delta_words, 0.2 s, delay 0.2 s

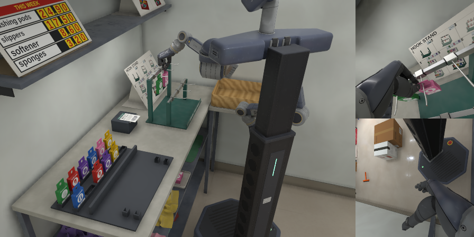R 538 966 1428, 87 43 25, -20 76 -62, 96, tips 15 -12 123, 21 106 124, 4 106 125, -13 107 122, -28 104 102. L -76 648 1683, -6 100 3, 98 7 -17, 0, tips 15 -38 124, 17 -50 125, 6 -45 63, -10 -43 56, -22 -42 51. Base. Camera 944, 1 51 86, 100 -1 0

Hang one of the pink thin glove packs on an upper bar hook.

R right 0 L left 1 down 1 away 1 tipaway 0t502490497i501503498m500501501r500500500l500500500
